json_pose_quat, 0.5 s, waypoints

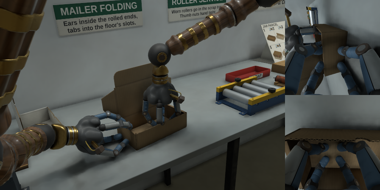R 611 -60 822, 4 0 -100, 59 80 2, 34, tips 0 -27 179, 28 2 179, 0 26 179, -26 0 179. L 595 117 846, 12 -93 -34, -73 15 -67, 52, tips 0 33 179, 40 -7 180, 8 -38 180, -33 0 179. Base. Camera -94 362 1283, 83 -41 -38, -47 -88 -8
{"right": {"position": [0.611, -0.060, 0.822], "rotation": [0.018, 0.313, 0.949, 0.006], "gripper": 0.034, "thumb": [0.000, -0.027, 0.179], "index": [0.028, 0.002, 0.179], "middle": [0.000, 0.026, 0.179], "ring": [-0.026, 0.000, 0.179]}, "left": {"position": [0.595, 0.117, 0.846], "rotation": [0.183, 0.360, -0.736, 0.543], "gripper": 0.052, "thumb": [0.000, 0.033, 0.179], "index": [0.040, -0.007, 0.180], "middle": [0.008, -0.038, 0.180], "ring": [-0.033, 0.000, 0.179]}, "base": [0.000, 0.000, 0.000]}

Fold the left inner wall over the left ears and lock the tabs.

{"right": {"position": [0.611, -0.061, 0.809], "rotation": [0.024, 0.311, 0.950, 0.011], "gripper": 0.036, "thumb": [0.000, -0.030, 0.181], "index": [0.037, -0.008, 0.183], "ring": [-0.027, 0.000, 0.179]}, "left": {"position": [0.595, 0.115, 0.867], "rotation": [0.178, 0.365, -0.750, 0.522], "gripper": 0.044, "thumb": [0.000, 0.036, 0.179], "index": [0.026, 0.009, 0.175], "middle": [-0.009, -0.028, 0.176], "ring": [-0.035, 0.000, 0.179]}, "base": [0.000, 0.000, -0.001]}
